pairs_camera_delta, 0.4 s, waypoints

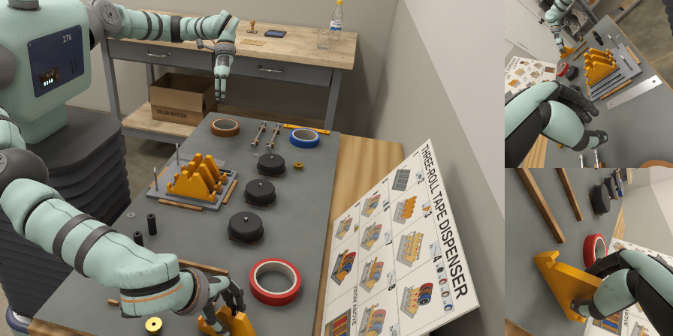R -35 254 639, 39 86 33, 39 -48 79, 22, tips 13 22 104, 20 56 105, 6 57 105. L -95 -218 1158, -5 84 54, -7 -54 84, 22, tips 13 -22 105, 20 -56 105, 5 -57 105. Base. Camera 621, 5 -84 -54

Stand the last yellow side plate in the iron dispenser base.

R: position x=+0 y=+0 z=+0 rotation rx=+0.0 ry=+0.5 rz=+0.2 grip=-12 thumb thumb_x=+0 thumb_y=+6 thumb_z=+0 index index_x=+0 index_y=-7 index_z=+0 middle middle_x=+0 middle_y=-8 middle_z=+0 | L: position x=+1 y=+0 z=+1 grip=+1 thumb thumb_x=-1 thumb_y=+1 thumb_z=+0 index index_x=+0 index_y=+0 index_z=+0 middle middle_x=+1 middle_y=+0 middle_z=+1 | base forward=+0 left=+0 turn_left=+0.0
